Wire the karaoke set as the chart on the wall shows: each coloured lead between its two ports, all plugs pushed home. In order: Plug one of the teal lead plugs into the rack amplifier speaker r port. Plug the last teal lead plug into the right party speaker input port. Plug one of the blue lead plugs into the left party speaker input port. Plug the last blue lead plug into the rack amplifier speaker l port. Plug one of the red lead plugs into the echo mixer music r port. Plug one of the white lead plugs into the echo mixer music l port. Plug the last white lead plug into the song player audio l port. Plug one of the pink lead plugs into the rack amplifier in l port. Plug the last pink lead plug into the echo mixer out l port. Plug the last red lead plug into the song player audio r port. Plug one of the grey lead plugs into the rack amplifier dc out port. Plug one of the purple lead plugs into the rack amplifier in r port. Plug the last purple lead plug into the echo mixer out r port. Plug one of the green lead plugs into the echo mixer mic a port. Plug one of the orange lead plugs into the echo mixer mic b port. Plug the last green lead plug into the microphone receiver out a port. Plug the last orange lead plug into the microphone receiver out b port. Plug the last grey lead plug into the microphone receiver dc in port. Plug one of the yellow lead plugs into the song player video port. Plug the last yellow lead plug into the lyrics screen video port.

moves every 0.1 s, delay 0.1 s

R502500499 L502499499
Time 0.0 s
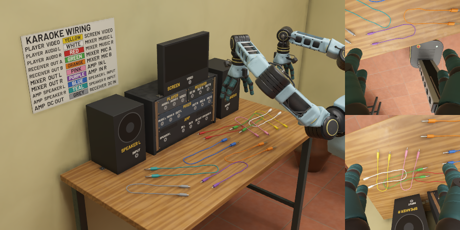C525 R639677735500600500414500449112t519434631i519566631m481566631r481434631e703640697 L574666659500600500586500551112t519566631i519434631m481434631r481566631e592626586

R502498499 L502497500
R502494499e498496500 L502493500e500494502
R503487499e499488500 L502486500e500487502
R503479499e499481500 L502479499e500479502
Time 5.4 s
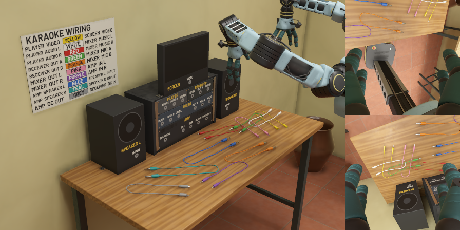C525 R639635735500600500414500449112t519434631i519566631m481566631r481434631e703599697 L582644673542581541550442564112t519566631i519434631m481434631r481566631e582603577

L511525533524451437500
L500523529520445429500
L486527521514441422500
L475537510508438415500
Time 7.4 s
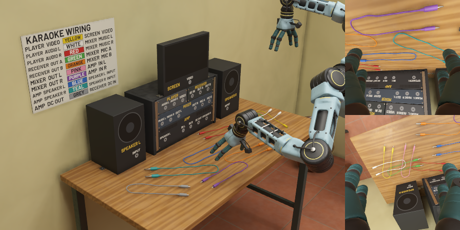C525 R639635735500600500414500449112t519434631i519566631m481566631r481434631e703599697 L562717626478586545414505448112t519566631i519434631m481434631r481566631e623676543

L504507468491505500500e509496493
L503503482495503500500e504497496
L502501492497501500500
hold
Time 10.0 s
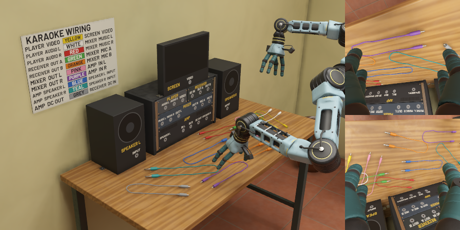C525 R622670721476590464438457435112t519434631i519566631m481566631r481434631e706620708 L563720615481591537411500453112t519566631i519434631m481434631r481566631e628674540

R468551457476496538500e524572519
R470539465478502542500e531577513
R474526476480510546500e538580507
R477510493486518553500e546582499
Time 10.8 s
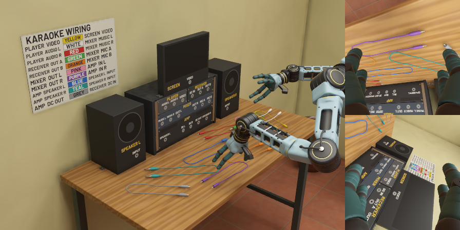C525 R604678714405510470506412452112t519434631i519566631m481566631r481434631e730666710 L564720615481591537411500453112t519566631i519434631m481434631r481566631e628674540

R528495546522550514500e541536482
R538516539522547496500e538530481
R547536527520540480500e536526481
R554550513518530467500e534522481
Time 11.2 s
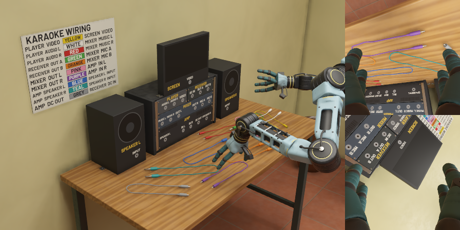C525 R612678728402502518486425435112t519434631i519566631m481566631r481434631e741673706 L563720615481591537411500453112t519566631i519434631m481434631r481566631e628674540

R559558496514520458500e532518482
R563563479511508452500e530514483
R566562465508498449500e528511484
R567556455506488449500e526508486
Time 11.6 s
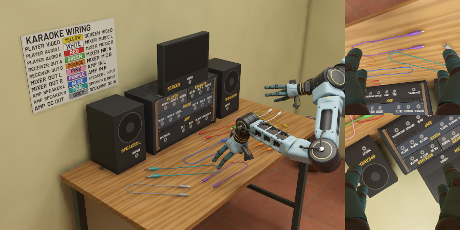C525 R631698727418538542444453432112t519434631i519566631m481566631r481434631e752680701 L564720615481591537411500453112t519566631i519434631m481434631r481566631e628674540

R566548449504481452500e523506487
R562539446501477457500e520504489
R558530449500475463500e517502491
R551522454498476468500e514502492
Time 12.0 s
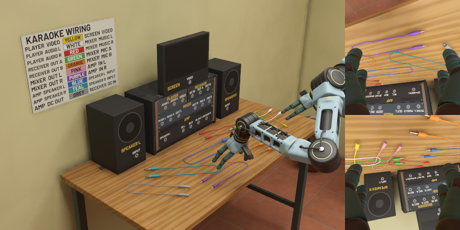C525 R655715709443577528445490417112t519434631i519566631m481566631r481434631e762682695 L564720615481591537412500453112t519566631i519434631m481434631r481566631e628674540

R543515461498478475500e510501494
R534509470498482481500e507501495
R523505480498487487500e504500498
R513502489e501500499
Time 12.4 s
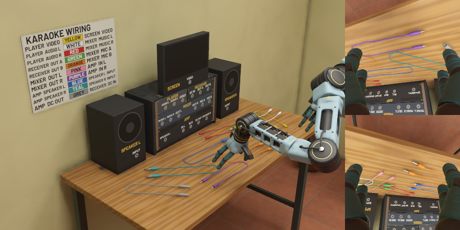C525 R667720697458589516463500407112t519434631i519566631m481566631r481434631e766683693 L564720615481591537412500453112t519566631i519434631m481434631r481566631e628674540

R506501495
hold
hold
hold
hold
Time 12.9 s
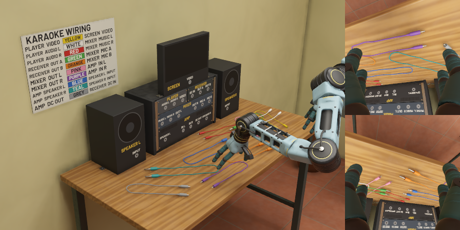C525 R668720696461591514466500406112t519434631i519566631m481566631r481434631e766683693 L564720615481591537412500453112t519566631i519434631m481434631r481566631e628674540

hold
hold
R502499500
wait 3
B502499501
B508495506
B518489514
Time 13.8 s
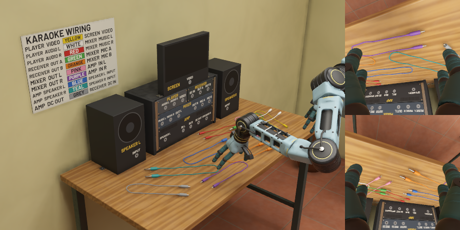C525 R668720697460591514466500406112t519434631i519566631m481566631r481434631e765682695 L563720615480591537412500453112t519566631i519434631m481434631r481566631e628674541

B528483522
B538477529
B546473535
B551470539
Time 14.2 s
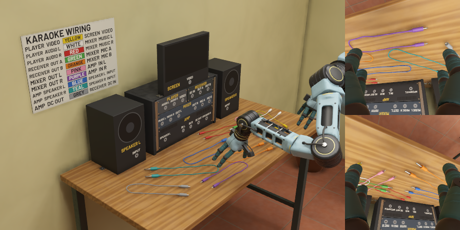C525 R661720712459591511474500403112t519434631i519566631m481566631r481434631e758682718 L563720622477591535416500446112t519566631i519434631m481434631r481566631e634674553

B554469541
B555468542
B553469541
B549471538
